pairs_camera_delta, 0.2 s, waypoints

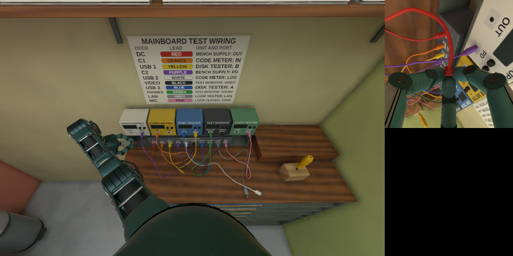R -301 75 756, 52 1 86, 31 -94 -17, 3, tips 0 -14 152, 12 7 152, -2 1 147. Base. Head 0 50. Camera 814, 0 -64 -77

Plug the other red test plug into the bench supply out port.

position x=-18 y=-14 z=+18 rotation rx=-2.4 ry=-9.2 rz=-30.1 grip=-3 thumb thumb_x=+0 thumb_y=+8 thumb_z=-4 index index_x=-12 index_y=-7 index_z=-7 middle middle_x=+2 middle_y=-1 middle_z=-1 | base forward=+0 left=+0 turn_left=+0.0 | head pan=-0.2 tilt=-0.8
